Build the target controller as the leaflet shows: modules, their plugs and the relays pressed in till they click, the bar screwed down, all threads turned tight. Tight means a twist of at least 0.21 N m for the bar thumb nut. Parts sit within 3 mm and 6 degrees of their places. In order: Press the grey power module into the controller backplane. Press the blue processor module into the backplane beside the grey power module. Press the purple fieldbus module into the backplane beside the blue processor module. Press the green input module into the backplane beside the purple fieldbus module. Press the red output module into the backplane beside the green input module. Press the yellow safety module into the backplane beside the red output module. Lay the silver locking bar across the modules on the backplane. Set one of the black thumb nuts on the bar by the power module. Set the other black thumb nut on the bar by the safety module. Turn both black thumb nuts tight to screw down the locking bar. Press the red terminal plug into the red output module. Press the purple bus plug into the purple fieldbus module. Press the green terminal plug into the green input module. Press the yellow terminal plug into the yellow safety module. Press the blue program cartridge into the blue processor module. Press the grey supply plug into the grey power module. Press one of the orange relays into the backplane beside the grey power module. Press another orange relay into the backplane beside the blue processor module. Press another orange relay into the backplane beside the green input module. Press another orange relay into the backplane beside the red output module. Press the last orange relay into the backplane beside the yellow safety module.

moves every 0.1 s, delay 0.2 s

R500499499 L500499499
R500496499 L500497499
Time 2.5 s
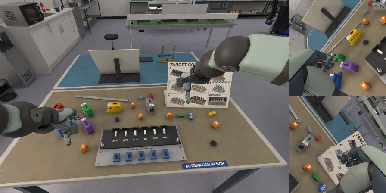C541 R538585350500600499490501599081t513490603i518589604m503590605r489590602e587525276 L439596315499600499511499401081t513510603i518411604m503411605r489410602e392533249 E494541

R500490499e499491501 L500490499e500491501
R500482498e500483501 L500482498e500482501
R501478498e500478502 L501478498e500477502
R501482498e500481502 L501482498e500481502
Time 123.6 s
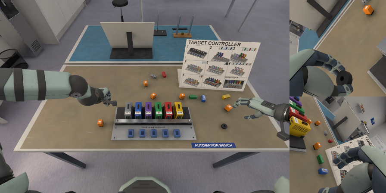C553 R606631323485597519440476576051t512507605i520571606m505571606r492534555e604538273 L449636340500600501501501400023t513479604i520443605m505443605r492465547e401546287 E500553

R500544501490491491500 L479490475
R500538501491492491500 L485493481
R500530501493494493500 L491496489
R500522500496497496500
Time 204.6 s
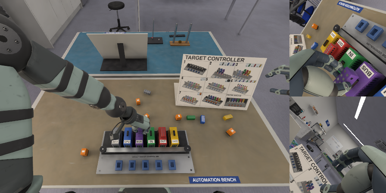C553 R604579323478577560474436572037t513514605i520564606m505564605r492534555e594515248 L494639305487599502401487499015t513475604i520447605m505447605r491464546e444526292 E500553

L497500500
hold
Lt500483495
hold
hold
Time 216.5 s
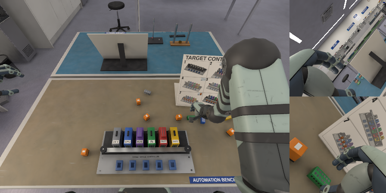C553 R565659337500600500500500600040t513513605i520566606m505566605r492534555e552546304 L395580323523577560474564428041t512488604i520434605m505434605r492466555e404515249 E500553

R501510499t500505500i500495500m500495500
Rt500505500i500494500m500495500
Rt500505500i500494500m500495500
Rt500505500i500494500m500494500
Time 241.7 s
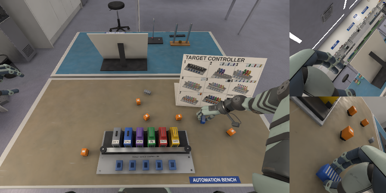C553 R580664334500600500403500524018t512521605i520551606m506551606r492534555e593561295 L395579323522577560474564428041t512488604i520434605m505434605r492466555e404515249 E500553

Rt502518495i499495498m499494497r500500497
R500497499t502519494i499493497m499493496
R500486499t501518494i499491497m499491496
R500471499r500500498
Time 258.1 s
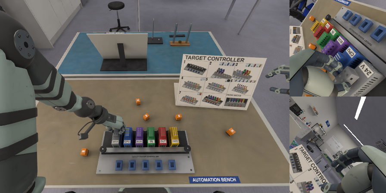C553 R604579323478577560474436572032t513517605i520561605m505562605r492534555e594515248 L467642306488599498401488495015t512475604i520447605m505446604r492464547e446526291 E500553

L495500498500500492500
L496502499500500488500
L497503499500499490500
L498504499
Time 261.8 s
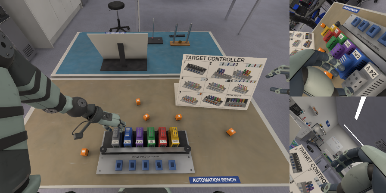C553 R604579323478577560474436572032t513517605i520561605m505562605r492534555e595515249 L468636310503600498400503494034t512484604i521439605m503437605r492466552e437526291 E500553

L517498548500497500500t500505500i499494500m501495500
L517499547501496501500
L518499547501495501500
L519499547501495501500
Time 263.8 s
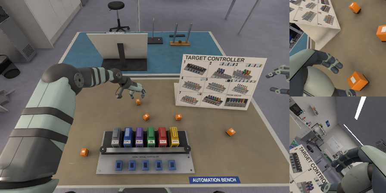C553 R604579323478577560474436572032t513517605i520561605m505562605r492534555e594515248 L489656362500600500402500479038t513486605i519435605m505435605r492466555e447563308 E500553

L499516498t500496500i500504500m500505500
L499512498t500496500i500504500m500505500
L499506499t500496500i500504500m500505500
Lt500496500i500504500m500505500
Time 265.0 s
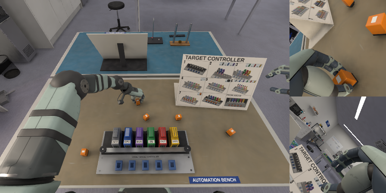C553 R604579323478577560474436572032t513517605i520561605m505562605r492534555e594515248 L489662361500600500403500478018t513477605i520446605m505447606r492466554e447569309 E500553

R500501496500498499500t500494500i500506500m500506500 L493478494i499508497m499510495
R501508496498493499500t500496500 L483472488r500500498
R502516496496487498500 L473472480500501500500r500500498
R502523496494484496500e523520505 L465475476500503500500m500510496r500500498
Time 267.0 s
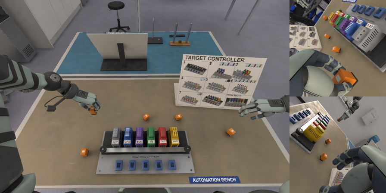C553 R608626316475597504404474513044t513511605i520568605m505568605r492534555e616554266 L439631328500600500400500500017t514476604i520446605m506447605r492464546e424531291 E500553

R500525495500483492500
R500524495501482492500
R500524496501482493500
R500522496501482492500e483505524
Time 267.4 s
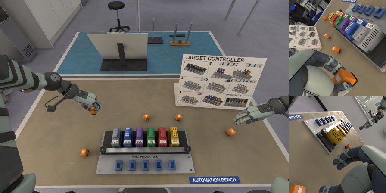C553 R609638314486599499402486484044t513511605i520568605m505568605r492534555e613559275 L440631328500600500400500500017t514476604i520446605m506447605r492464546e424531291 E500553

R499519496502482492500e481501525
R499515496502482493500e479499523
R499513497502483494500e480499520
R499512497502488495500e483502517
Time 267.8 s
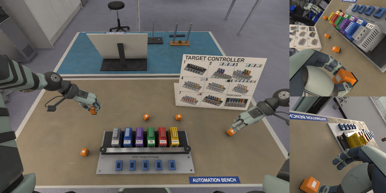C553 R610647313496600499409496459044t513511605i520568605m505568605r492534555e606561284 L440631328500600500400500500017t514476604i520446605m506447605r492464546e424531291 E500553

R499511497502493497500e488505512
R500506498501497498500
hold
R499499499
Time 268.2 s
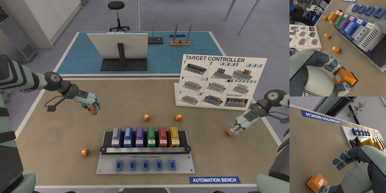C553 R610651313500600500413500451044t513511605i520568605m505568605r492534555e600561289 L440631328500600500400500500017t514476604i520446605m506447605r492464546e424531291 E500553

hold
R499501499t500503500i500498500m500498500
R499507500t500505500i500495500m500495500
R499514502m500495500
R499519503i500499500m500499500
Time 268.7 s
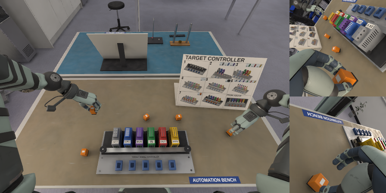C553 R610651313501600500413501451041t513513605i520567605m505567605r492534555e601562290 L440631328500600500400500500017t514476604i520446605m506447605r492464546e424531291 E500553

R499520501t500508499i499497500m500497499r500500499
R499517499t500502500i500497500m500497500r500500501
R499512499t500504500i500495500m500495500r500500501
R499506499t500503500i500496500m500496500r500500501
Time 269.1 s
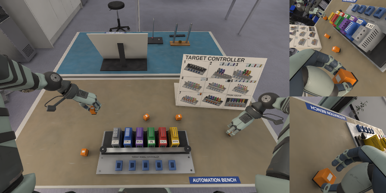C553 R610659314500600500413500451031t513519604i520563605m505563605r492534555e601569290 L440631328500600500400500500017t514476604i520446605m506447605r492464546e424531291 E500553

Rt500504500i500496500m500495500
Rt500504500i500496500m500495500
Rt500504500i500496500m500495500
Rt500504500i500496500m500495500
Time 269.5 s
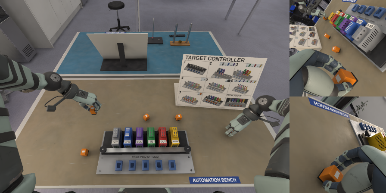C553 R610662314500600500413500451022t513522604i520557605m505557605r492534556e602571290 L440631328500600500400500500017t514476604i520446605m506447605r492464546e424531291 E500553

Rt500499500i500498500m500501500
Rt500506498i500498499m500498499r500500499
Rt501514496i499496499m500495498r500500497
Rt502518494i499493498m500492497
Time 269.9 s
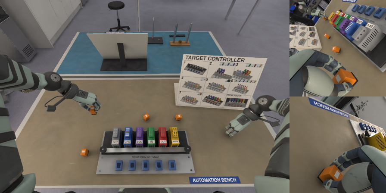C553 R610662314500600500413500451020t513522605i520555605m505555605r492534556e602571290 L440631328500600500400500500017t514476604i520446605m506447605r492464546e424531291 E500553

Rm500492497
R498499498i499491497m500491496r500500498
R496499498r500500498
Rr500500498
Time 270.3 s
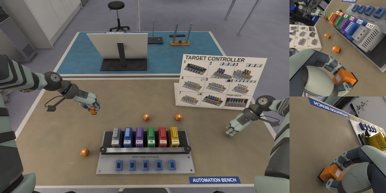C553 R610662314500600500413500451017t513525604i520555605m506555605r492534553e602571290 L440631328500600500400500500017t514476604i520446605m506447605r492464546e424531291 E500553

R498499499500500501500t501516495i499492498m499491497r500500498
R499499499
R499499498r500500498
R499496498
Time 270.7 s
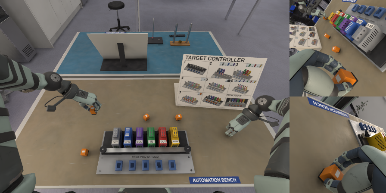C553 R609662314500600500413500451017t513525604i520555605m506554605r492534551e602571290 L440631328500600500400500500017t514476604i520446605m506447605r492464546e424531291 E500553

R498485498r500501498
R498472498
R498458499
R498451498
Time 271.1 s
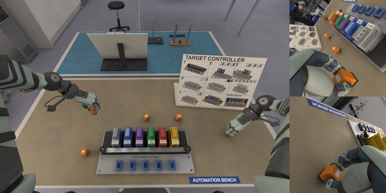C553 R609656314499600500413500451017t513525604i520554605m505554605r492535548e601566290 L440631328500600500400500500017t514476604i520446605m506447605r492464546e424531291 E500553

R499452498r500501499
R499457498
R499467498e501477489
R499476499e501482490
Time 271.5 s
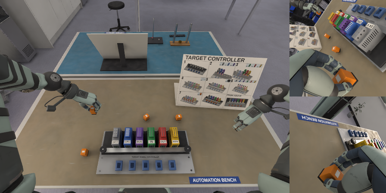C553 R610639314500600501413500451017t513525604i520554605m505554605r492535548e600552287 L440631328500600500400500500017t514476604i520446605m506447605r492464546e424531291 E500553

R498486499
hold
hold
hold
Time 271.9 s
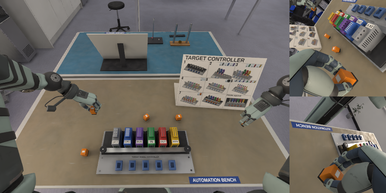C553 R609631314500600500413500451017t513525604i520554605m505554605r492536547e600547284 L440631328500600500400500500017t514476604i520446605m506447605r492464546e424531291 E500553

hold
B499501500
B494506500
R499499498 B485515500
B475525500
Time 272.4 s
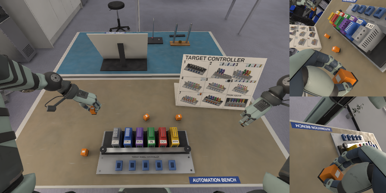C553 R609631314499600500413499451017t513525604i520554605m505554605r492536547e600547283 L439631328500600500400500500017t514476604i520446605m506447605r492464546e423531290 E500553

B466533500
B459539501
B455544501
B454545501
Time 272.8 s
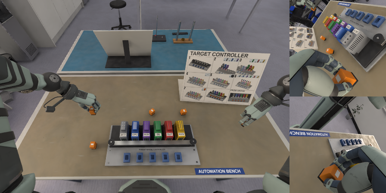C553 R609631313500600500413500451017t513525604i520554605m505554605r492536547e599546283 L439631327500600500400500500017t514476604i520446605m506447605r492464546e423531290 E500553

B457543500
B460539500
B467532500
B475524500
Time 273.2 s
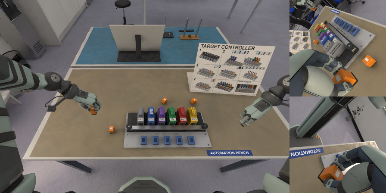C553 R609631314500600500413500451017t513525604i520554605m505554605r492536547e603547287 L440631329500600500400500500017t514476604i520446605m506447605r492464546e426531293 E500553

B486514500
hold
hold
hold
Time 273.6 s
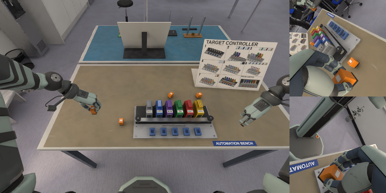C552 R610631315500600500413500451017t513525604i520554605m505554605r492536547e602548285 L440631329501600500400501500017t514476604i520446605m506447605r492464546e425532292 E500553

hold
hold
hold
hold
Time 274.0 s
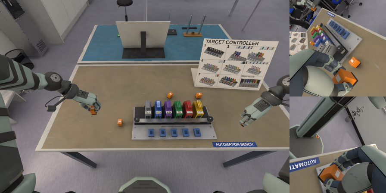C553 R609631314500600500413500451017t513525604i520554605m505554605r492536547e600547284 L439631328500600500400500500017t514476604i520446605m506447605r492464546e424531291 E500553

hold
hold
hold
L511502496
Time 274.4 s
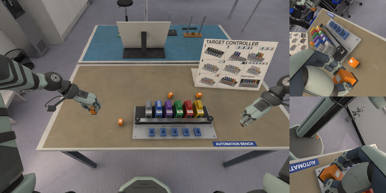C553 R609631314500600500413500451017t513525604i520554605m505554605r492536547e600547284 L440631328500600500400500500017t514476604i520446605m506447605r492464546e424531291 E500553

L524506493
L538509490500501501500
L546511489501501502500
L551512488501501502500
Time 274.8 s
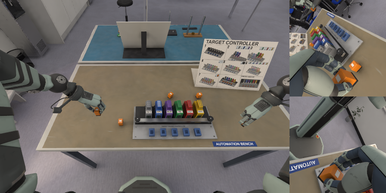C553 R609631314500600500413500451017t513525604i520554605m505554605r492536547e601547284 L449634326500600500400500500017t514476604i520446605m506447605r492464546e430530292 E500553

L552513487501501503500
L552513487501501503500
L552512487501502503500
L551512488501502503500
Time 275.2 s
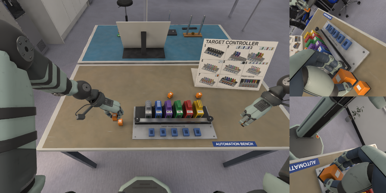C553 R609631314500600500413500451017t513525604i520554605m505554605r492536547e600547284 L470639322495600501400495502017t514476604i520446605m506447605r492464546e445530294 E500553

L551513487501501503500e535506500
L551513487501501503500e522507501
L549512488501501503500e511509504
L544511490e507511506
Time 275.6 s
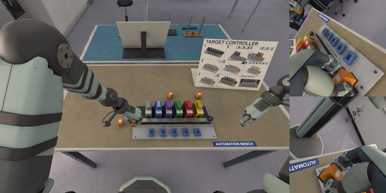C553 R609631314500600500413500451017t513525604i520554605m505554605r492536547e600547284 L491645317490599502401490504017t514476604i520446605m506447605r492464546e459532294 E500553

L537511491501501501500e506514508
L526514493e506516509
L514514496501500500500e503516509
L505509498e500511506
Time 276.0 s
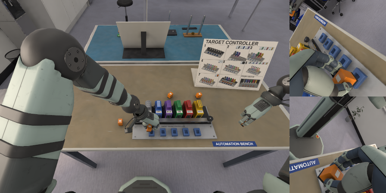C553 R609631314500600500413500451017t513525604i520554605m505554605r492536547e600547284 L507650313488599504401488505017t514476604i520446605m506447605r492464546e461537297 E500553

hold
L499500499
hold
L499500499
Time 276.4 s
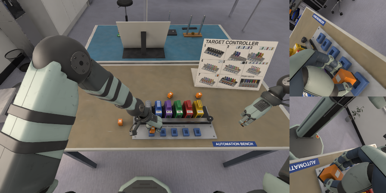C553 R609631314500600500413500451017t513525604i520554605m505554605r492536547e600547284 L509653313488599504401488505017t514476604i520446605m506447605r492464546e462540298 E500553

L498504501
L497509502499499500500t502483495i499509497m499509497
L498509501
L499507500
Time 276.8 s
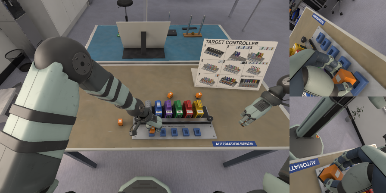C553 R609631314500600500413500451017t513525604i520554605m505554605r492536547e600547284 L508655314488599503401488505017t514476604i520446605m506447606r492464546e461541299 E500553

L500503499501500499500
L500501499501500497500
Rt501515495 L496500498500499492500
L493500499500499487500
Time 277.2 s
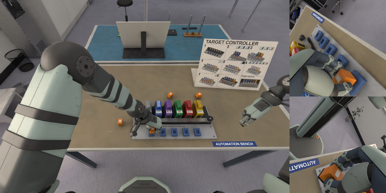C553 R609631314500600500413500451017t513525604i520554605m505554605r492536547e600547284 L508657314490599504401490504017t514477605i520447605m505447606r492464546e461543300 E500553

L493501499500500490500
hold
hold
hold
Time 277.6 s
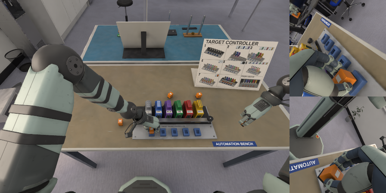C553 R609631314500600500413500451017t513525604i520554605m505554605r492536547e600547284 L508657314502600503400502504017t514476605i520447605m505447606r492464546e454546303 E500553

L498507498499501502500t503468486i497516494m499515493r500500501
L498512498497502504500t506454470i496524488m498524486r500500502
L497514498t508449460i495528484m498528482r500500501
L496514499i496529484
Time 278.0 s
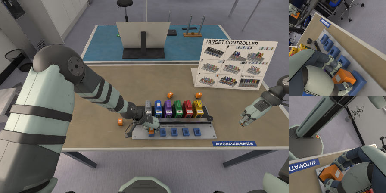C553 R609631314500600500413500451017t513525604i520554605m505554605r492536547e600547285 L508658314500600501400500506015t514475604i519447605m506448605r492464548e455547304 E500553

L496513498t509450460i496528486m498528482
Lr500500499
hold
hold
L497506498500500501500t508452463i497527486m498527483
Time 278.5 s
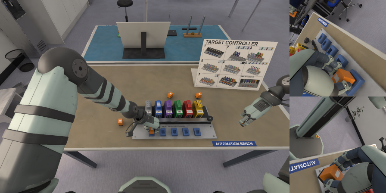C553 R609631314500600500413500451017t513525604i520554605m505554605r492536547e600547285 L508659315500600502400500506015t514475604i519447605m505448605r492464547e456548304 E500553

L498500498500500500500t506455470i497523489m499524486
L499498499t505459475i498521491m499522488
L499497498t505461478i497520492m499521489
Lt504462480i498519493m499520490
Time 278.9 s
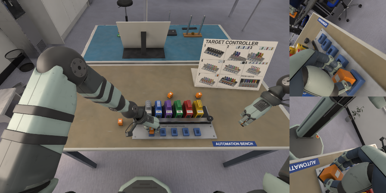C553 R609631314500600500413500451017t513525604i520554605m505554605r492536547e600547284 L508658314500600501400500506015t513475604i517447605m505448605r492464547e455548303 E500553

L499497499t504464482i502519493m500519490
Lt504465483i501518493
Lt503466483
R497497498 Lt501473489i498513495m499514493
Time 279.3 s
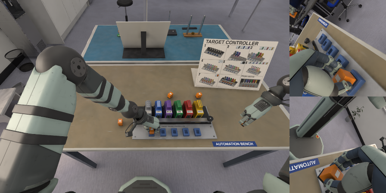C553 R609631314500600500413500451017t513525604i520554605m505554605r492536547e600547284 L508658314500600501400500506016t515475604i520446605m505448606r492464547e455547303 E500553

R493489498 L499499499t500490497i500505499m500505498
R486482498 Lt500501500i501500500m501500500
R471488498500501500500 Li500499500m501499500
R457500498500502501500 Li500499500m500499500
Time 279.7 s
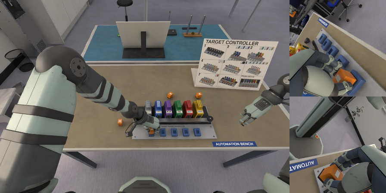C553 R606627314500600500413500451017t513525604i520554605m505554605r492536547e597543284 L508658314500600501400500506018t515477605i520446606m505447606r492464547e455547303 E500553

R449509499499504502500 Lt500500499i500499500m500499500
R448512499499506502500 L499497499t500502500i500497500m499497500
R449514498499508503500 L499486499t499506499i500493499m500494499r500501502
R449514498499509503500 L498473498t499507500i499490499m500491499r500502505
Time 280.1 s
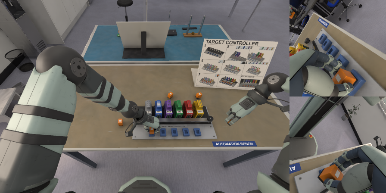C553 R585631314498600499410498457017t513525604i520554605m505554605r492536547e584538290 L508657314500600501400500506023t514479604i521443606m505444606r492464547e455547303 E500553

R450514498499511504500 L492461499500498499500t499505500i499494500m500494499r500502507
R449514498499512505500 L483455500500495497500i500499500
R449514499499513506500 L471456501500492495500t499500500r500500504
R449514499499513505500 L461462502500489494500i500502500
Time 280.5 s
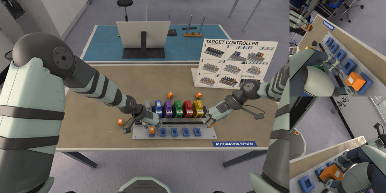C553 R567636314492600498405492470017t513525604i520554605m505554605r492536547e574537295 L505643314501600502400501502036t514484604i520435605m505437605r492466553e450535297 E500553

R449514499500513505500 L454468503500487493500
R449514499500512505500 L451473503501485492500
R450514499500510504500 L449475502502485491500
R452514499500508503500 L450475502502485491500
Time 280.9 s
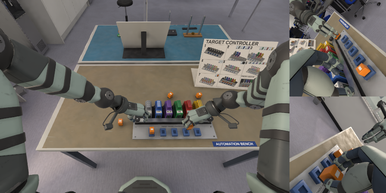C553 R546643314485599499402485488017t513525604i520554605m505554605r492536547e569539298 L488629316511599503402511484034t513484604i520437605m505437605r492466555e431525288 E500553

R456514498500506502500 L450474502502484492500
R463514498501504502500 L451474502502484492500
R476515499501502501500 L451474501503484492500
R487514499 L452475501504485492500
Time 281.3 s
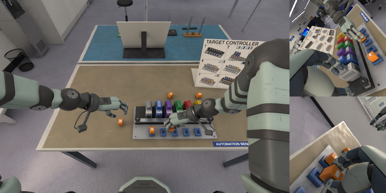C553 R526650313481598501402481497017t513525604i520554605m505554605r492536547e562544302 L465617318523597511412526460034t513484604i520437605m505437605r492466555e410522273 E500553

R495509500 L452475502504485493500
L452475501504484493500e488494463
L453475501505484493500e503488475
L452474501506484494500e514485487
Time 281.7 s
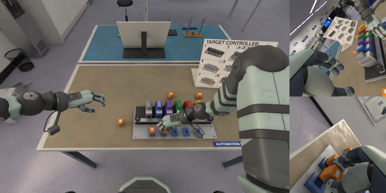C553 R524653314481598501402481497017t513525604i520554605m505554605r492536547e561547304 L448608319530593522424537446034t513484604i520437605m505437605r492466555e399521255 E500553

R502500499 L452474502506484494500e516486495
L452475502506484494500e513490499
L453475501506485495500e507494500
L452475501507484495500e505496503
